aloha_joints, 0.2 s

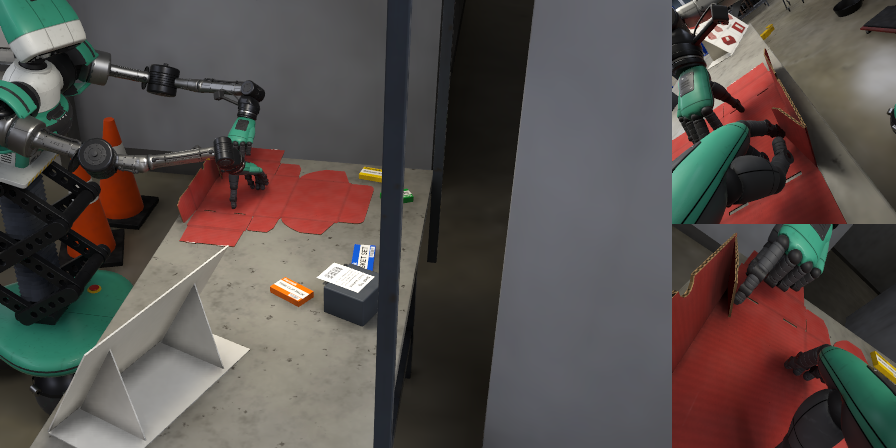R joints 84 6 -44 35 75 -74 -61, 692 -36 795, 3 2 -100, 24 97 3, 96, tips 15 -13 122, 21 106 124, 4 107 125, -13 107 122, -28 104 102. L joints 81 27 -54 54 99 -88 -67, 612 131 809, -12 -7 -99, 0 100 -7, 0, tips 33 -78 94, 28 -111 121, 5 -40 64, -10 -38 59, -22 -38 54. Torso joints 152. Base. Camera 1364 -2209 2071, -16 84 -52, 98 18 0
[1.412, 0.470, -0.944, 0.951, 1.735, -1.535, -1.173, 0.00, 0.033, -0.078, 0.094, 0.028, -0.111, 0.121, 0.005, -0.040, 0.064, -0.010, -0.038, 0.059, -0.022, -0.038, 0.054, 1.459, 0.100, -0.760, 0.615, 1.310, -1.293, -1.070, 1.00, 0.015, -0.013, 0.122, 0.021, 0.106, 0.124, 0.004, 0.107, 0.125, -0.013, 0.107, 0.122, -0.028, 0.104, 0.102, 0.152, 0.000, 0.000, 0.000]

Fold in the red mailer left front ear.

[1.404, 0.480, -0.957, 0.999, 1.719, -1.536, -1.123, 0.00, 0.033, -0.078, 0.094, 0.029, -0.112, 0.121, 0.005, -0.040, 0.064, -0.010, -0.038, 0.060, -0.022, -0.038, 0.054, 1.471, 0.056, -0.772, 0.507, 1.302, -1.276, -1.109, 1.00, 0.019, -0.008, 0.123, 0.021, 0.106, 0.124, 0.003, 0.109, 0.127, -0.013, 0.107, 0.122, -0.028, 0.105, 0.103, 0.151, 0.000, 0.000, 0.000]
